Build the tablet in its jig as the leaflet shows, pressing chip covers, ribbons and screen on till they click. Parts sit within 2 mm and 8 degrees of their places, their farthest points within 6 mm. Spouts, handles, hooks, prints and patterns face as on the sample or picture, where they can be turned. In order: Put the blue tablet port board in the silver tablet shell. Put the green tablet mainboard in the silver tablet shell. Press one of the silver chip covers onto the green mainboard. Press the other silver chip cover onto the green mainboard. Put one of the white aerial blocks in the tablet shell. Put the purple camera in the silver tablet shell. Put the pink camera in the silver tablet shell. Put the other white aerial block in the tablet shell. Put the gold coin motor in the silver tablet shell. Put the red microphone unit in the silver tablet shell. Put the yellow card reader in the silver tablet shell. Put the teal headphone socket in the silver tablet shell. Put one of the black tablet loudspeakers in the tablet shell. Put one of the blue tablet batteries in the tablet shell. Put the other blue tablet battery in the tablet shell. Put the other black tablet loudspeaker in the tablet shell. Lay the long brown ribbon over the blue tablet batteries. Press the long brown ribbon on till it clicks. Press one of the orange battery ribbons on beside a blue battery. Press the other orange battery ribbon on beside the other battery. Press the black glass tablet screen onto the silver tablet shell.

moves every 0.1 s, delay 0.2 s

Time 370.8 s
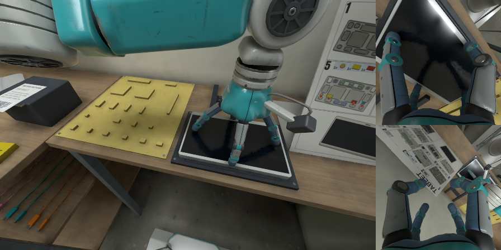C545 R563469308526596505406525523060t500463623i536500623m500536623r464500623e605422260 L524558299501600501476501403114t500564624i586500617m500437624r415500617e451508300 E513546

Lt500503499i506500495m500496499r494500495
Lt500499500m500501500
hold
Lt500498501m500502501r498500498
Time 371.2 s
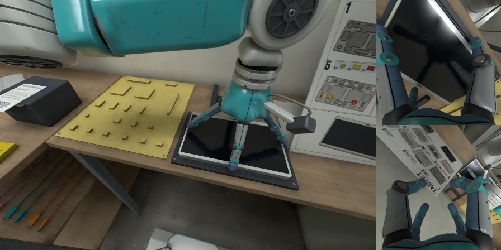C545 R563469308526596504406525523060t500463623i536500623m500536623r464500623e605422260 L524559299501600501476501403126t500574622i595500609m500426622r404500609e451508300 E513546

Lr497500497
hold
L500497499
L500489499r498500498
L499478500
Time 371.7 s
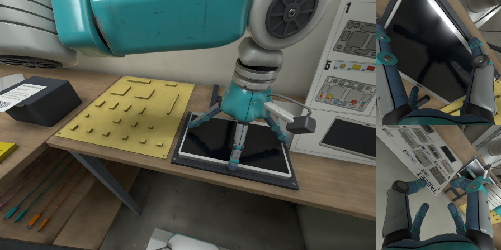C545 R563470308526596504406525523060t500463623i536500623m500536623r464500623e605422260 L524559299501600501476501403126t500572623i596500609m500428623r406500610e451508300 E513546

L497466500
L494458500e497476515
L486456500e489463522
L476459500r498500498e480457524
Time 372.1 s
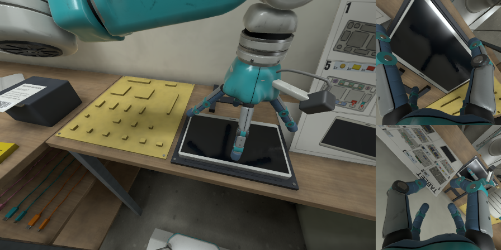C545 R563470308526596504406525523060t500463623i536500623m500536623r464500623e605422260 L523548299501600501476501403126t500572623i596500609m500428623r406500611e451505302 E513546

L465468501e468465520
L456480501e459483512
L451490502r498500498e453494506
L451497502e452500501
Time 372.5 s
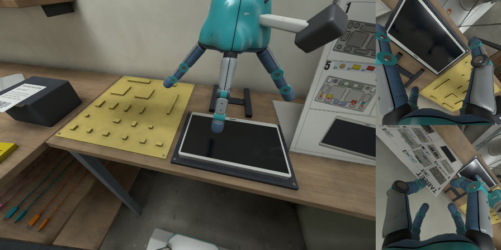C545 R563470308526596504406525523060t500463623i536500623m500536623r464500623e605422260 L511532300501600501476501403126t500572623i596500609m500428623r407500611e442489311 E513546

L452499502
L456499501r498500498
L465499501
L476499501r498500498
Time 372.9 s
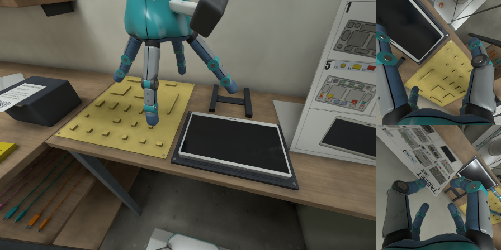C545 R563469308526596504406525523060t500463623i536500623m500536623r464500623e605422260 L489531301501600501476501403126t500572623i596500609m500428623r408500612e420488312 E513546

L488499500r498500498
hold
Lr497500497
hold
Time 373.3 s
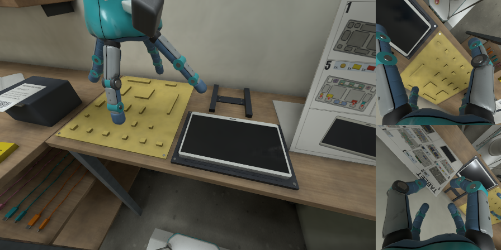C545 R563469308526596504406525523060t500463623i536500623m500536623r464500623e605422260 L481531301501600500476501403126t500572623i596500609m500428623r410500614e409487310 E513546

hold
hold
hold
hold
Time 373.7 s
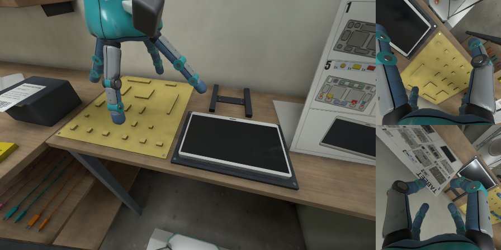C545 R563469308526596504406525523060t500463623i536500623m500536623r464500623e605422260 L481531301501600500476501403126t500572623i596500609m500428623r410500614e409487310 E513546

hold
hold
hold
hold
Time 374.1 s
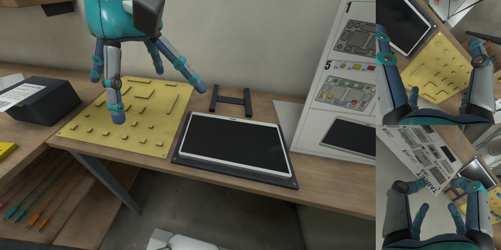C545 R563469308526596504406525523060t500463623i536500623m500536623r464500623e605422260 L481531301501600500476501403126t500572623i596500609m500428623r410500614e409487310 E513546

done
